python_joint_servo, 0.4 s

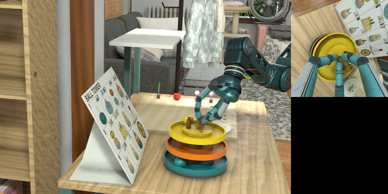R joints -51 48 77 14 -94 105, 491 458 175, 53 -1 -85, 44 -85 28, 11, tips 0 -14 152, 12 7 152, -12 7 153. Torso joints 615. Base. Camera 431 1729 585, 18 -95 -27, -98 -20 3
arm.servo_j([-0.896, 0.838, 1.351, 0.246, -1.643, 1.836])
arm.gripper.move(0.011)
arm.move_thumb(0.000, -0.014, 0.152)
arm.move_index(0.012, 0.007, 0.152)
arm.move_middle(-0.012, 0.007, 0.153)
torso.move(0.615)
base.move(0.000, 0.000, 0.000)

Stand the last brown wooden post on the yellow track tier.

arm.servo_j([-0.897, 0.826, 1.349, 0.243, -1.622, 1.830])
arm.gripper.move(0.000)
arm.move_thumb(0.000, -0.006, 0.148)
arm.move_index(0.002, 0.000, 0.147)
arm.move_middle(0.000, 0.000, 0.146)
